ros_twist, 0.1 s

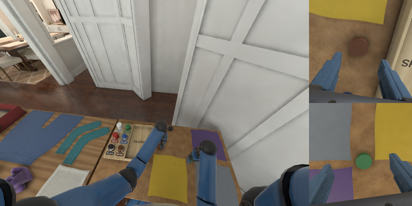R 337 -286 118, 0 0 -100, 0 100 0, 94. L 482 -57 92, 0 1 -100, 17 98 1, 62. Base. Camera 132 -3 875, 71 -2 -70, -4 -100 0

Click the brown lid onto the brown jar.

right_twist: {linear: {x: 0.000, y: 0.000, z: 0.000}, angular: {x: 0.00, y: 0.00, z: 0.00}}
right_gripper: {position: 0.094}
left_twist: {linear: {x: -0.004, y: -0.018, z: -0.173}, angular: {x: 0.00, y: 0.00, z: 0.00}}
left_gripper: {position: 0.062}
cmd_vel: {linear: {x: 0.000, y: 0.000}, angular: {z: 0.00}}
